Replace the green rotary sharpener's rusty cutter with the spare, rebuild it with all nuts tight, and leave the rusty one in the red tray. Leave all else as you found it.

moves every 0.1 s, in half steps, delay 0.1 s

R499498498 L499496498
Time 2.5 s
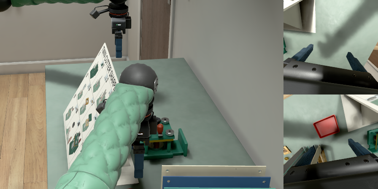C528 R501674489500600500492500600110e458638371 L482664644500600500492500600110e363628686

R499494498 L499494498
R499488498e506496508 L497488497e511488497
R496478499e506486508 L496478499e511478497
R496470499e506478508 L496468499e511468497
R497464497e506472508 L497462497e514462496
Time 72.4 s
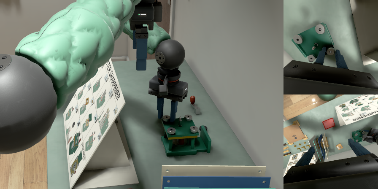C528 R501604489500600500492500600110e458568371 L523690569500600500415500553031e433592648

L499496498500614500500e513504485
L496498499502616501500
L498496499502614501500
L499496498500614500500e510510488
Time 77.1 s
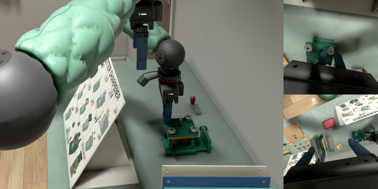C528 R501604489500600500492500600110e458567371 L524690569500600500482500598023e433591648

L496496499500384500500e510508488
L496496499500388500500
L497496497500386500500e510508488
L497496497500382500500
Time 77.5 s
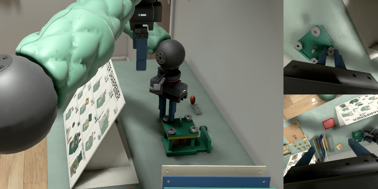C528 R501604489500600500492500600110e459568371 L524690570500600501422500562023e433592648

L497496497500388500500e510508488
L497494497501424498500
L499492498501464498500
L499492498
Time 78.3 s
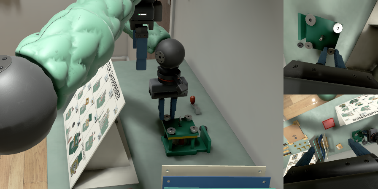C528 R501604489500600500492500600110e458568371 L523689569500600501402500480023e433592648

L500462508500518500500
L499472518500534500500e500494500
L500486529500544500500
L500500534500550500500
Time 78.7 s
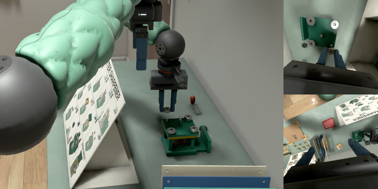C528 R501604489500600500492500600110e458568371 L523683571500600500400500493023e431589650

L501512538499560502500
L501516544502570501500e500512500
L502520551502582501500e494514505
L501522559500594500500e491518508
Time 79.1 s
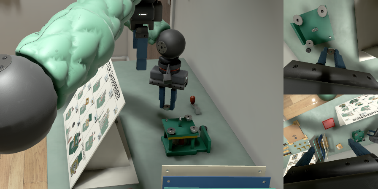C528 R501604489500600500492500600110e459568371 L524686580500600501409500540023e428590653

L500526563500602500500e491522508
L502524561500604500500e494520505
L502528563502604501500e498524501
L501528565502604501500e498526501
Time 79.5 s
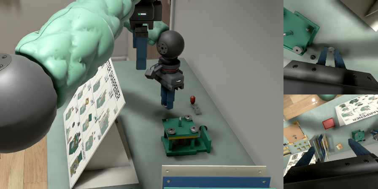C528 R501604489500600500492500600110e458568371 L525692593500600500458500591023e424592657

L502522557500598500500e498522501
L501522552500590500500e500522500
Re505508510 L501518546500578500500e501522496
L501514540500566500500e504518495
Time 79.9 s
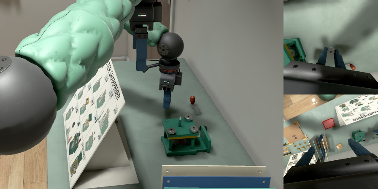C528 R501604489500600500492500600110e458568371 L525697604500600500516500599023e420595660

L500520534500558500500e509520490
L500528529501552498500e512524489
L499534523502538499500
L498538512502522501500
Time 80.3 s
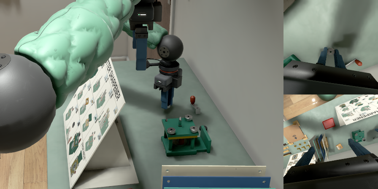C528 R501604489500600500492500600110e458568371 L526703613500600500560500580023e419597661

L498534501500508500500
L498524499500504500510
L498512499
hold
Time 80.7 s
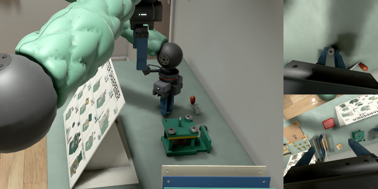C528 R501604489500600500492500600110e458568371 L526710614500600500565500576023e419601660

hold
hold
hold
L499478498
L499460496500502500500
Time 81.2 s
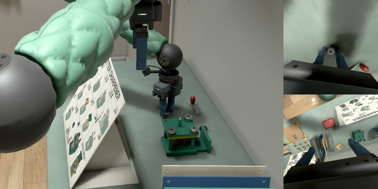C528 R501604489500600500492500600110e458568371 L526711614500600501565500576033e420602660

L501448490500512500500
L501448482500526500500e516488488
L506454475500540500500e522486482
L509462469500550500500e528492477
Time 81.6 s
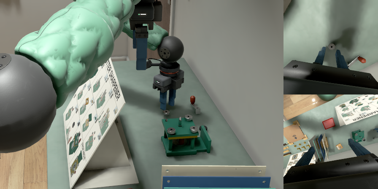C528 R501604489500600500492500600110e458568371 L526702612500600500571500570033e419598661

L510468466500556500500e526496476
L511470464500564500500e531500472
L514460454500580500500e534496469
L517456444500596500500e541494462
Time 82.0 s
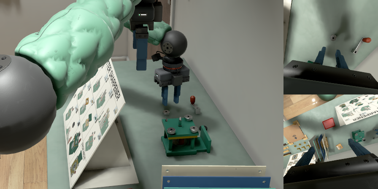C528 R501604489500600500492500600110e458568371 L529696606500600500593500537033e422595659

L516454438500604500500e543496461
L519450437500608500500e542494458
L518454439502610501500e542498458
L521446435500610500500e545492453
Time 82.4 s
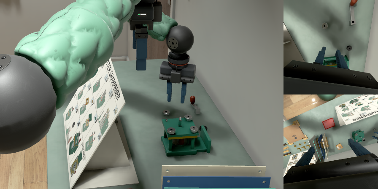C528 R501605489500600500492500600110e458568371 L533688595500600500595500468033e427592654

L518456441500604500500e543496454
L518450441500600500500
L512462452500586500500
L511470457500572500500
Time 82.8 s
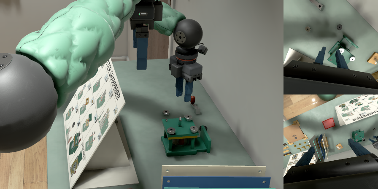C528 R501604489500600500492500600110e458567371 L537678582500600500547500412033e433588648

L510476466500560500500e529504467
L510484467500554500500e530502461
L506502475500544500500
L504520480500534500500
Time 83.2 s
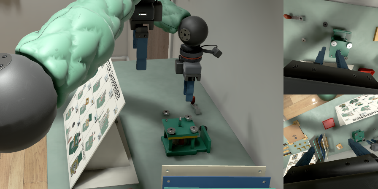C528 R501604489500600500492500600110e458567371 L540674575500600500503500400033e437587643

L502528488500520500500
L499526496
L498516499
hold
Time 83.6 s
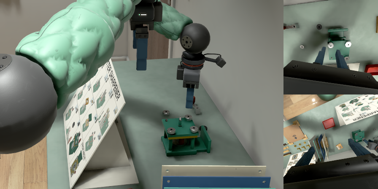C528 R501604489500600500492500600110e458567371 L541679572500600501487500401033e439590641

hold
hold
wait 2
L498498501
hold
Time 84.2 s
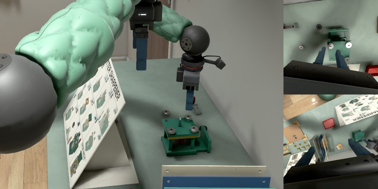C528 R501604489500600500492500600110e458567371 L541680572500600500487500401033e439591641

hold
hold
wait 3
L496512499
L496528499
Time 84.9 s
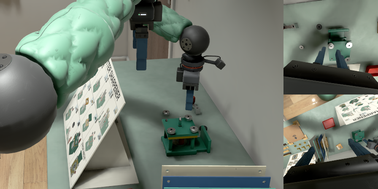C528 R501604489500600500492500600110e458567371 L541680572500600500487500401033e438591641

L496540499e518526476
L498536499
L498530499
L498524499
